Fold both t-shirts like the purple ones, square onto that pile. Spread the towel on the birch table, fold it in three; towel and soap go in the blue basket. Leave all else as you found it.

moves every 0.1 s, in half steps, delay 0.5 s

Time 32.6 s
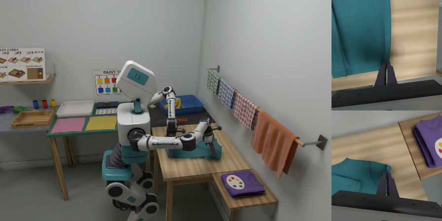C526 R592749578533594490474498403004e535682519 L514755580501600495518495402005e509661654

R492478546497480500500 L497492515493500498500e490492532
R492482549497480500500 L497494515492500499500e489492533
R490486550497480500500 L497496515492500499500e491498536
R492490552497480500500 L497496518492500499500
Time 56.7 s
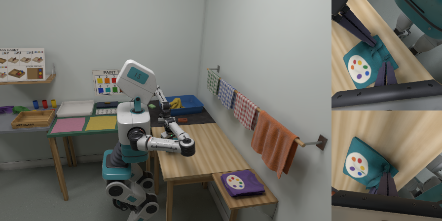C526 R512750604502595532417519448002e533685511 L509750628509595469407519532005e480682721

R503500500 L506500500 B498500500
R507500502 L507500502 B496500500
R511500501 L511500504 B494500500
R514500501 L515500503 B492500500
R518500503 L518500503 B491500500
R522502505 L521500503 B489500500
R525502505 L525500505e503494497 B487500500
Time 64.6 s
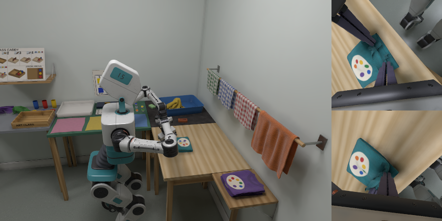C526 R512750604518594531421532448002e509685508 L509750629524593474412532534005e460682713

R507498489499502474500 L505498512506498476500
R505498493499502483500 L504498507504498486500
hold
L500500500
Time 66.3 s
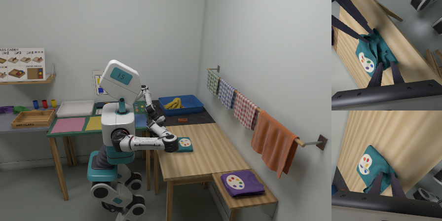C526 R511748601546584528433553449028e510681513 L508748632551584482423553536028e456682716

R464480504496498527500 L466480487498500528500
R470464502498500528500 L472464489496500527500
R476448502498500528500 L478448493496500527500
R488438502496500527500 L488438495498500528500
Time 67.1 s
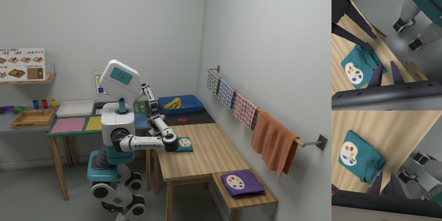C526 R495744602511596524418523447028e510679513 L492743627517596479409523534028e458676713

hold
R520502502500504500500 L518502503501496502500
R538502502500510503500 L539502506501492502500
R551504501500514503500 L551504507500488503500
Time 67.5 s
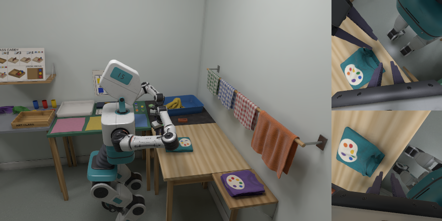C526 R494732602494597522416507447028e509677513 L491732627500597477406508534028e460673710

R557506502500516503500 L553506507500486503503
R561508503500518503500e500504497 L556510507501486502500
R561510503501518504503e500502500 L559512508501484502500
R556514505501520504500 L556516507501482504500
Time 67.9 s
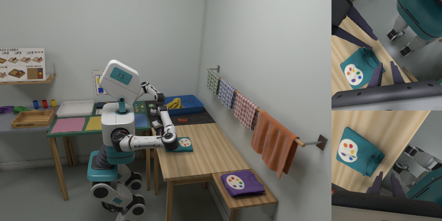C526 R495732602495597523415507448028e509678513 L492731627499597477406507533028e461672710

R554516504500522503500 L551518507501482504500e520500480
R546520505500522503500 L544520505500482503500
R538522504503520503500 L537522503500482503500
R532524504501516502500 L530528501501486502500
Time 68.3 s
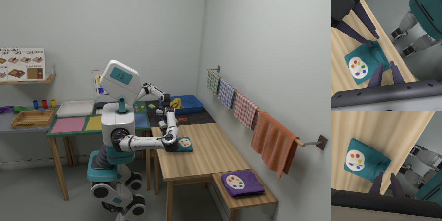C526 R507733602494597523409504459028e509679512 L504733628499597477403505523028e465674707

R527530504500512500500 L524532501
R520538504 L518538500500498500500
R515544503 L514542501500498500500
R510544502 L510542499
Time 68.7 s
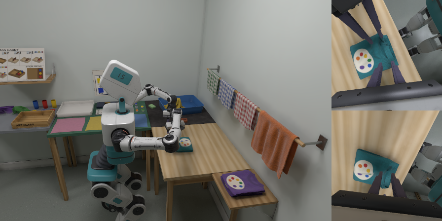C526 R519737603494597524404501474031e510681514 L515737629499597477401501510031e469675703

R507540502500500500500 L507538499
R503534500 L503532500e500510503
R500528500 L500526500e498508504
R499516498 L500516500e500502500
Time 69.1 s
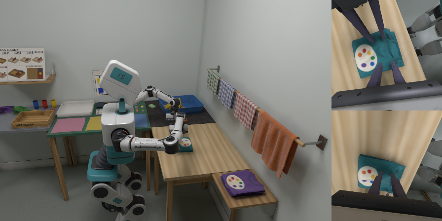C526 R525743604496597525402500482031e511685514 L521744629499597478400500504031e472678701

L500506500
hold
R500504500
hold
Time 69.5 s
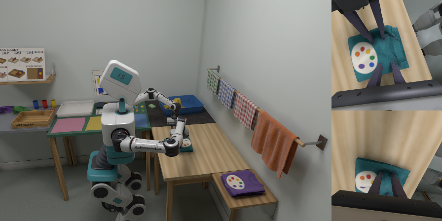C526 R527752604495597525402500482031e511689515 L522752629499597478400500503031e473682701

R500504500500500500509 L500502500500500500509
hold
R499502498498500501517 L500502500500500500517
R496502498 L497502500
R493502498500500500517 L493502501500500500509
R492502497 L490500501
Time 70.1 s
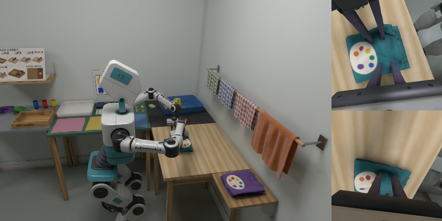C526 R527754605496597526402500482031e511690514 L522754629499597478400500503031e473682701

R492502497500500500509 L490500501500500500509
R490502498 L490502501
R490502498498500501508 L490502501500500500508
R490502498 L489502499
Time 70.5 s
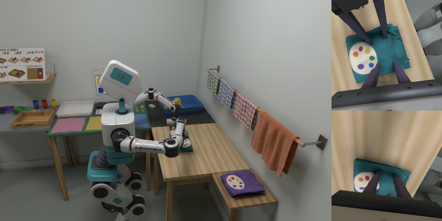C526 R526754604495597525402500482048e511690514 L522754629500597478400500503048e473682701

R490502498500500500509 L490502501498500501509
R489502496 L490502501
R490502498498500501508 L490502501501502502508
R490502498 L492502499
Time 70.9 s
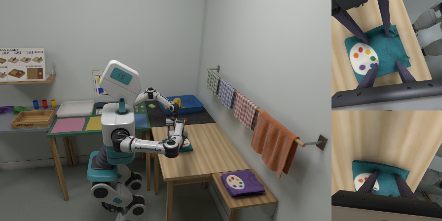C526 R524754604496597526402501482065e511690513 L520754630500597478400501503065e472682702

R490502498500500500509 L490502498500500500509
R489502496 L489502499
R490502498 L490502501
R492502497 L490502501
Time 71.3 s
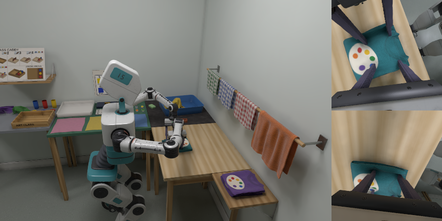C526 R522754604496597526402501482082e511690513 L518754630500597477400500503082e471682703

R492502497 L490502501
hold
R497502500
hold
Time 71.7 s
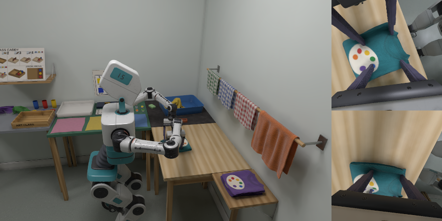C526 R520754603496597526402501482098e511690512 L516754629500597478400500503098e470682704

hold
R500482500497506503500 L500480503
R502462499496510501500 L498460504500500500497
R501454502493512498500 L499450508500498500500
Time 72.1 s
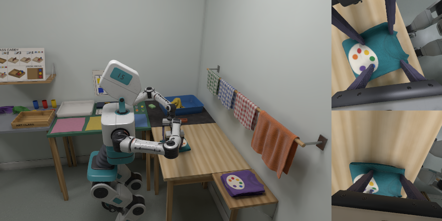C526 R519754603496597526402501482098e510690511 L514754630500597477400500503098e469682705

R500458503493514498504 L499450517500494500494
R503474503493516501500 L500450534497488500500e472474519
R503490503493518501507 L500454550497484500496e462478527
R502498506493520501500 L502456567497482500500
R502500509494522502503 L501456581497480500495
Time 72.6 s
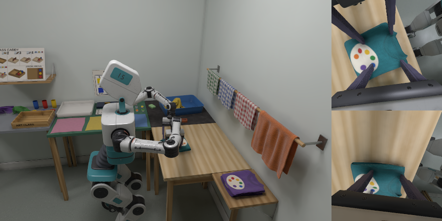C526 R519750603496597524401500486098e511688512 L514750630499597477400500503098e469680705

R503500510494522502500 L500458589498480501500
R503500510493522501503 L499458585500480500495
R503500513493522501500 L497460571500478500500
R503500516493522501503 L495460556500474500495
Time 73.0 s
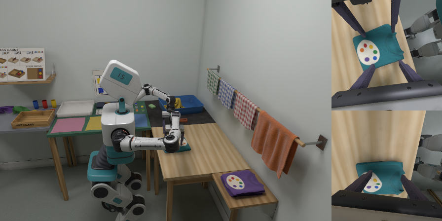C526 R519744603499598519400500498105e511682516 L514739637502597476400500495088e463676709

R503500519494524502500 L495460544500472500500
R505500522494524502503e500486537 L493462538500470500496e471486509
R505500522493522501500 L490464532501470502500e472486508
R504498523493520501503 L489466528501472502496e478490505
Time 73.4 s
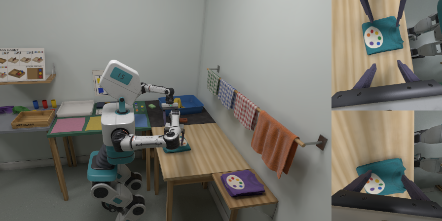C526 R519744605500599514401498515111e512680521 L514729656506597475402500479078e451676717

R507500523494520502500 L490470525500474500500e478492505
R507500523496520501500 L490472519500474500497
R504500523496518501500 L488474513500476500500
R503500521496514501504 L489478509500480500500
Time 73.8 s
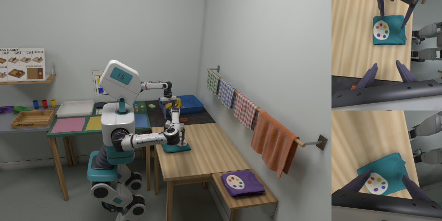C526 R520744609501600509405498533117e512678529 L513721666511597476409500459069e443675721

R504500520496512501500 L490482506500482500500
R504500517497512500500 L491484502501484502500
hold
R501500502499502498500 L499498498500498500497
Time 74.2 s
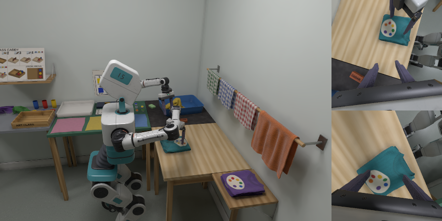C526 R522744615500600504412499547120e511677538 L510714672516597479419500441062e438673722

L500500500500500500497
hold
hold
hold
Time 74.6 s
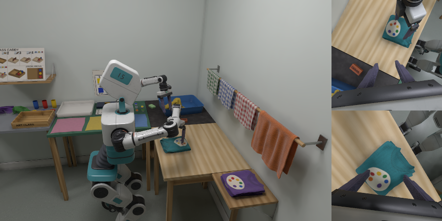C526 R522744619500600500417499556124e511676544 L508709673518597482429500430062e436672722

hold
hold
hold
hold
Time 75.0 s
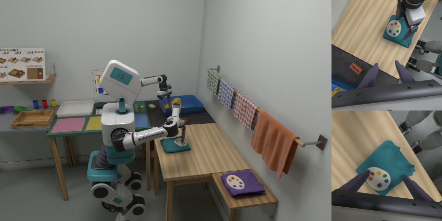C526 R523744619500600500418500557124e510676545 L508709673518597482430501429062e436671722

R502518499
R502538499
R500546497
R502542496
R502532499
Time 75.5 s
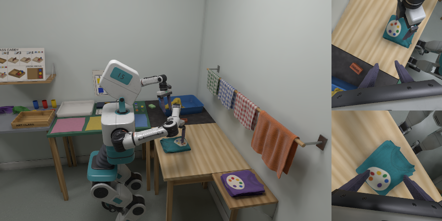C526 R523744619500600500418500557124e510676545 L508709673518597482429501429059e436671722

R500522500
hold
hold
hold
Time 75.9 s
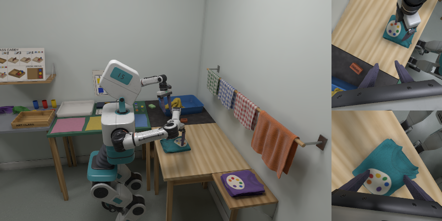C526 R523751619500600500418500557124e511679545 L508709673518597482429501429059e436671722

R503506495501490502500
R507506489501482502500
R510506487500478500500
R510506487498478501500
R510506484498476501500
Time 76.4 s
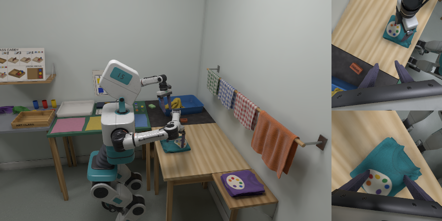C526 R523755619500600500418500557124e512682545 L508709673519597482429501429059e436671722

R510506484500474500500
R510506484500474500500
R511506482500474500500
R511506482498474501500
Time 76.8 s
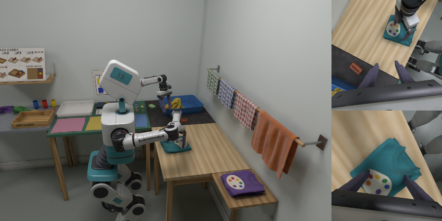C526 R524755617500600501412500548124e512682543 L508709673519597482429501429059e436671722

R511506482498472501500
R511506482500472500500
R511506482500470500500
R513506481498470501500
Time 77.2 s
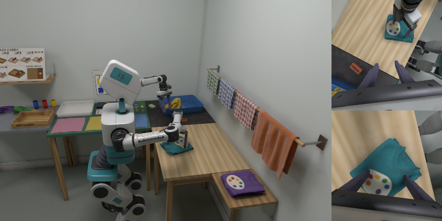C526 R526755614500600501405500531124e512683540 L508709673519597482429501429059e436671722

R513506481497470500500
R513506481497470500500
R512506480498470501500
R513506478500468500500
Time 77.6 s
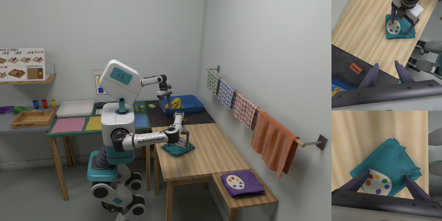C526 R528755611500600501401500511124e513683537 L508709673519597482429501429059e436671722

R514506480500468500500
R513506481498468501500
R511506482498470501500
R508506488500482500500
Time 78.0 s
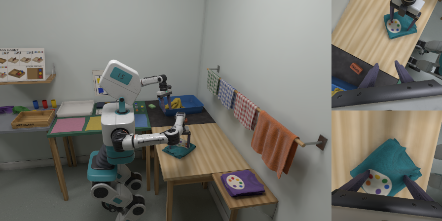C526 R531755607500600500401500489124e513684534 L508709673519597482429501429059e436671722

hold
R500506497497498500500
R500506497
hold
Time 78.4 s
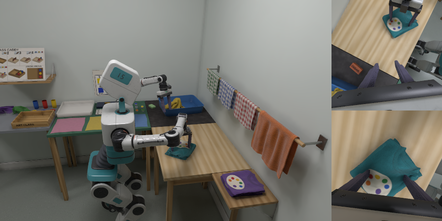C526 R533755603500600500406500466124e513685531 L508709673519597482429501429059e436671722

hold
R505506490500488500500
R510506484500474500500
R512506480498468501500
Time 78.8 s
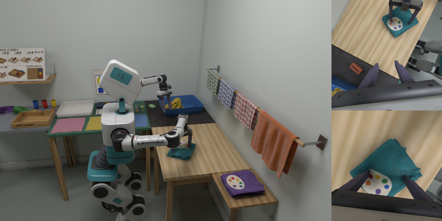C526 R534755602500600500409500458124e513685530 L508709673519597482429501429059e436671722

R510506478498468501500
R507506478500468500500
R505506478500466500500
R505506478498466501500
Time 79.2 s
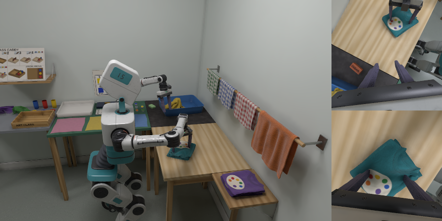C526 R534755602501600500411501455124e513685529 L508709673519597482429501429059e436671722

R503506476497466500500
R503506476497466500500
R503506476498466501500
R503506476498466501500
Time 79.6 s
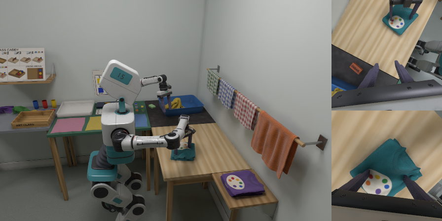C526 R536755598500600501424501435124e513685526 L508709673519597482429501429059e436671722

R503506476498466501500
R503506476498466501500
R503506476500466500500
R505506478500466500500e497498484
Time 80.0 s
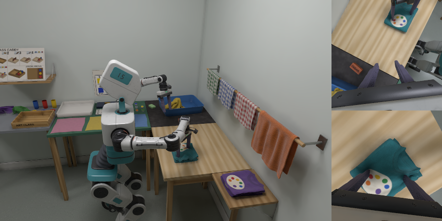C526 R537755593500600500443501418124e512686522 L508709673519597482429501429059e436671722

R503506479498466501500e497496487
R502506477497468500500
R503506476497468500500
R505506478498466501500
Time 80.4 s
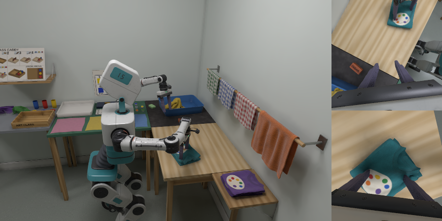C526 R538755589500600500465500406124e512687518 L508709673519597482429501429059e436671722

R503506479498468501500
R502506477498468501500
R502506477500468500500
R503506479500470500500
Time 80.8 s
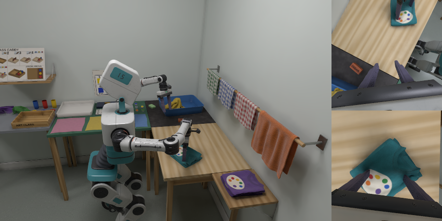C526 R539755584500600500489501401124e511686514 L508709673519597482429501429059e436671722

R503506479498470501500
R503506479497470500500
R503506479497470500500
R503506479498470501500
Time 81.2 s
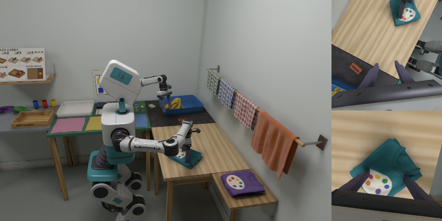C526 R540755580500600500513500401124e510687511 L508709673519597482429501429059e436671722

R502506480498472501500
R503506482498472501500
R503506482498472501500
R503506482500474500500
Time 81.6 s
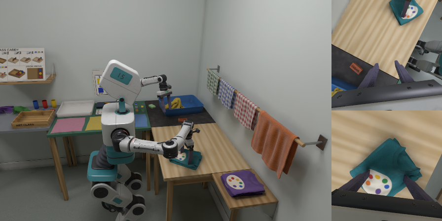C526 R540755576500600501535500406124e509687507 L508709673519597482429501429059e436671722

R503506482499474498500
R503506482497476500500
R503506482498476501500
R503506482498476501500
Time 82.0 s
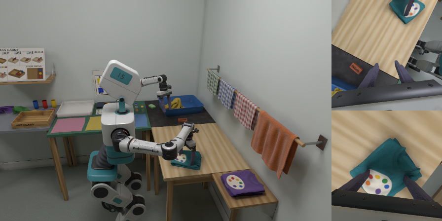C526 R541755573500600500554500416124e508688505 L508709673519597482429501429059e436671722

R501504483498478501500
R501494489499486498500
R500478494499494498490
R503454500503498497490
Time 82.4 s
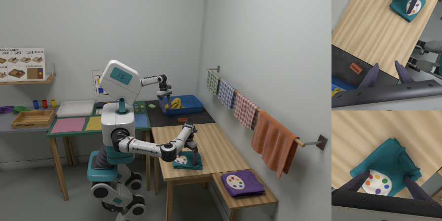C526 R542755569500600500568500427124e507688502 L508709673519597482429501429059e436671722

R505432506508500494490e492470491
R506416508509500492500e488464486
R505410509510500494460e489464491
R504416507510500494460
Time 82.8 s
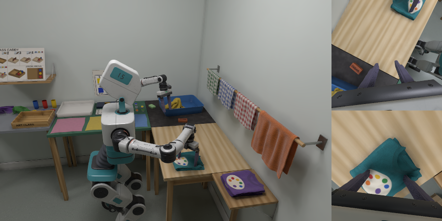C526 R542754566500600500578500438124e506688500 L508709673518597482429501429059e436671722

R504428505508500494460
R503456503505500496460
R501484502502500499467
hold
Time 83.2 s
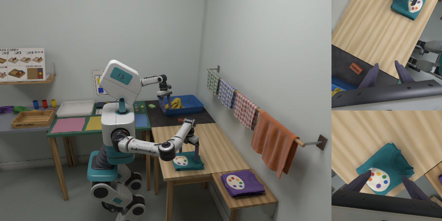C526 R543740567504600505579500438114e505682498 L508709673518597482429501429059e436671722

hold
hold
hold
B500500499
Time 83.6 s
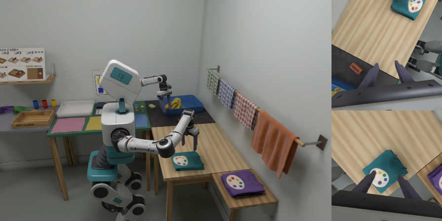C526 R544725568509599511579500438074e503677497 L508709673518597482429501429059e436671722

B500500495
B500500489
B500500482
B500500475
R499500498 B500500468
B500500462
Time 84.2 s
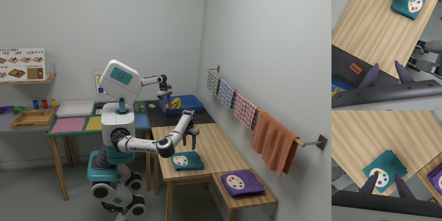C526 R544725568509599511579500438060e503677497 L508709673518597482429501429059e436671722

L500500497 B500500457
R502500499 B500500451
B500500446
B500500441
